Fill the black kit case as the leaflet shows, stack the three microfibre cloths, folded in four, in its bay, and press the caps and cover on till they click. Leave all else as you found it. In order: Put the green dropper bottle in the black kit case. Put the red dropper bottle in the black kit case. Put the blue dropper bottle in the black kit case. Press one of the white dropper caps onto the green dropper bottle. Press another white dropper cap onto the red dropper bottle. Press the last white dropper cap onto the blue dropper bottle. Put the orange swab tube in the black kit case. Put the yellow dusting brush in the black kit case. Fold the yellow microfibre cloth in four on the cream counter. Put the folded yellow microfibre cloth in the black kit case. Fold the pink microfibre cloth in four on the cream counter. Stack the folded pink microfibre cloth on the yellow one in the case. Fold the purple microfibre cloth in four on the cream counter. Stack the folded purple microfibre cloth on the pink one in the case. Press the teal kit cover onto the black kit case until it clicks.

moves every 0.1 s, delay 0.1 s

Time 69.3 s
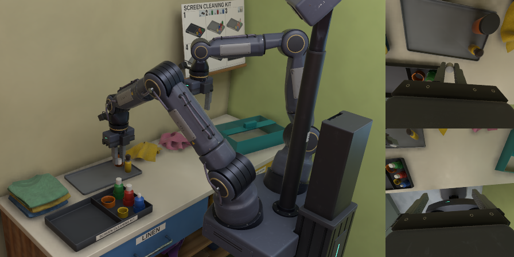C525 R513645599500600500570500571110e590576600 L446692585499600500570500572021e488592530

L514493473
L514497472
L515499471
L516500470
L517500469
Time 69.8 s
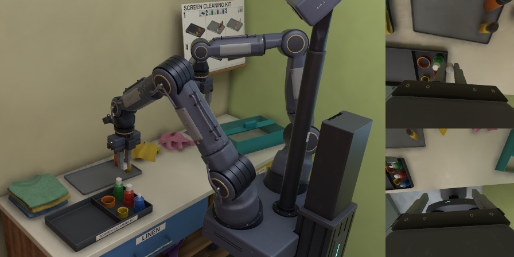C525 R512645599500600500570500571110e590576600 L453690570499600500570500572021e494586519

L518500466
L518500467
L517500469
L515500472
L514501474
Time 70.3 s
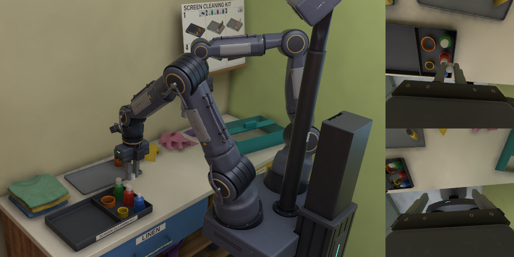C525 R512645599500600500570500571110e590576600 L462691554499600500570500572021e502581507

L512501479
L510501484
L508502490
L506504494
L504505496
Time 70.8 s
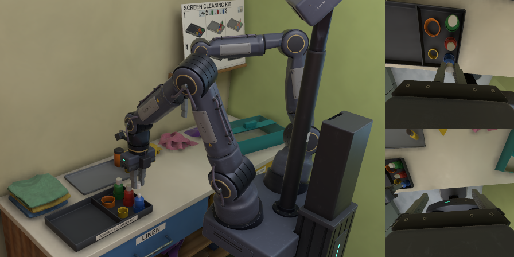C525 R512645599500600500570500571110e590576600 L467692545500600500570500572021e506580503

L503506497
L503506497
L503505498
L502503499
hold
